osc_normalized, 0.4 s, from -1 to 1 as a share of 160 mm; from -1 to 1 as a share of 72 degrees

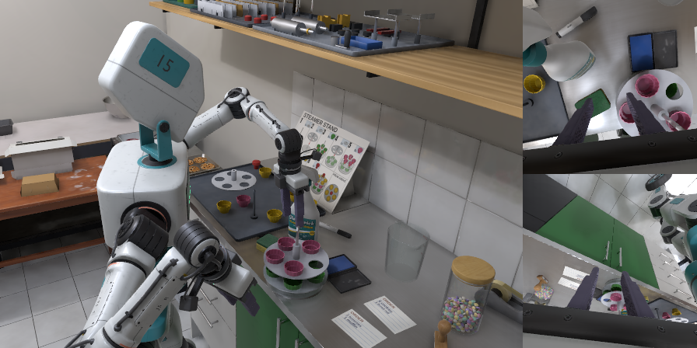R 263 -368 212, 34 37 -86, -73 68 1, 44. L 456 67 149, 10 3 -99, 33 -94 1, 65. Base. Camera 197 -1117 878, 12 89 -43, 99 -12 2

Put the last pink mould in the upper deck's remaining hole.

[0.000, 0.000, 0.000, 0.000, 0.000, 0.000, 0.32, -0.268, 0.501, 0.038, 0.004, -0.009, -0.021, -0.02, 0.000, 0.000, 0.000]
